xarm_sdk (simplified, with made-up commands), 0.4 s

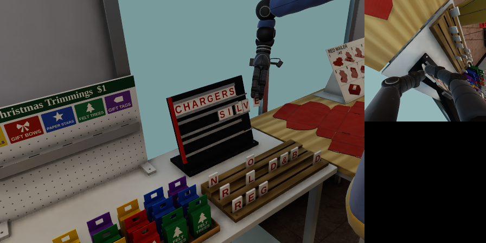R 735 -483 172, -17 45 -88, -50 73 47, 22, tips 0 -9 175, 15 8 176, -15 62 178. Camera 78 490 627, 69 -58 -43, -67 -74 -9
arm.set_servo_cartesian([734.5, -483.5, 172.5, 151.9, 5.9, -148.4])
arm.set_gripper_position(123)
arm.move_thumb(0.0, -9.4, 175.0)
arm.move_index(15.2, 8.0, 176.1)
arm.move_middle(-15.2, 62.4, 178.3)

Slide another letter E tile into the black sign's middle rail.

arm.set_servo_cartesian([738.3, -475.1, 170.8, 151.4, 5.3, -149.2])
arm.set_gripper_position(42)
arm.move_thumb(0.0, 0.5, 170.7)
arm.move_index(15.2, -9.5, 167.3)
arm.move_middle(-15.2, 62.1, 178.4)
